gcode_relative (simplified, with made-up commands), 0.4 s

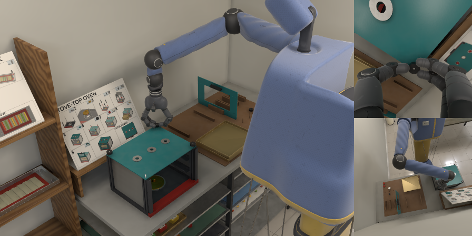R 779 2 224, 0 1 -100, 84 54 0, 15, tips 0 -19 158, 15 15 160, -15 21 161. Base. Camera -581 1253 1440, 59 -60 -54, -72 -69 -2

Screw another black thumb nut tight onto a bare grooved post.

G91 G1 X-0.2 Y0.7 Z0.0 A-0.3 B-0.3 C-10.6 S0.0
M100 (thumb) 0.0 -4.9 2.9
M100 (index) 0.0 5.3 4.7
M100 (middle) 0.0 5.8 4.2
